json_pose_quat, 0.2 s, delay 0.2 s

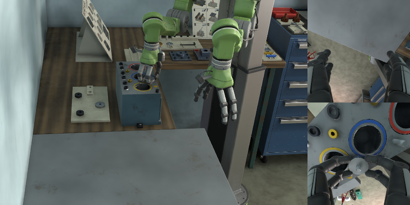R 374 12 154, 0 0 -100, -83 -55 0, 27, tips 18 -23 130, 18 20 130, -18 21 130, -18 -21 131. L 417 480 291, 0 0 -100, 0 -100 0, 126, tips 18 74 147, 18 -74 147, -18 -74 147, -18 74 147. Base. Camera 1255 1391 1017, -47 -72 -51, -85 52 6
{"right": {"position": [0.374, 0.012, 0.154], "rotation": [0.001, -0.881, 0.474, -0.002], "gripper": 0.027, "thumb": [0.018, -0.023, 0.130], "index": [0.018, 0.020, 0.130], "middle": [-0.018, 0.021, 0.130], "ring": [-0.018, -0.021, 0.131]}, "left": {"position": [0.417, 0.480, 0.291], "rotation": [0.001, 1.000, 0.000, -0.001], "gripper": 0.126, "thumb": [0.018, 0.074, 0.147], "index": [0.018, -0.074, 0.147], "middle": [-0.018, -0.074, 0.147], "ring": [-0.018, 0.074, 0.147]}, "base": [0.000, 0.000, 0.000]}

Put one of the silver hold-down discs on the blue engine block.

{"right": {"position": [0.374, 0.012, 0.148], "gripper": 0.012, "thumb": [0.018, -0.022, 0.130], "index": [0.018, 0.018, 0.129], "middle": [-0.018, 0.019, 0.129], "ring": [-0.018, -0.018, 0.130]}}
